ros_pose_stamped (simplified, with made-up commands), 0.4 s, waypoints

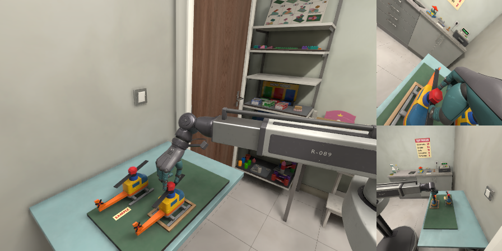R 675 124 150, 0 0 -100, 26 96 0, 22, tips 15 19 122, 15 76 123, 6 36 87, -8 32 79, -18 32 71. Base. Camera 351 610 613, 43 -82 -37, -88 -47 2
pose: {position: {x: 0.6745, y: 0.1244, z: 0.1499}, orientation: {x: 0.133, y: 0.991, z: 0.001, w: 0.001}}
gripper: {position: 0.0221}
thumb: {thumb_x: 0.0152, thumb_y: 0.0190, thumb_z: 0.1218}
index: {index_x: 0.0153, index_y: 0.0761, index_z: 0.1232}
middle: {middle_x: 0.0063, middle_y: 0.0362, middle_z: 0.0867}
ring: {ring_x: -0.0084, ring_y: 0.0315, ring_z: 0.0787}
little: {little_x: -0.0182, little_y: 0.0323, little_z: 0.0707}
base: {forward: 0.0000, left: 0.0000, turn_left: 0.000}

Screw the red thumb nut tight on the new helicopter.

pose: {position: {x: 0.6748, y: 0.1250, z: 0.1498}, orientation: {x: 0.140, y: 0.990, z: 0.004, w: -0.002}}
gripper: {position: 0.0129}
thumb: {thumb_x: 0.0152, thumb_y: 0.0230, thumb_z: 0.1218}
index: {index_x: 0.0153, index_y: 0.0671, index_z: 0.1227}
middle: {middle_x: 0.0061, middle_y: 0.0367, middle_z: 0.0865}
ring: {ring_x: -0.0084, ring_y: 0.0314, ring_z: 0.0784}
little: {little_x: -0.0182, little_y: 0.0325, little_z: 0.0702}
base: {forward: 0.0001, left: 0.0000, turn_left: 0.000}
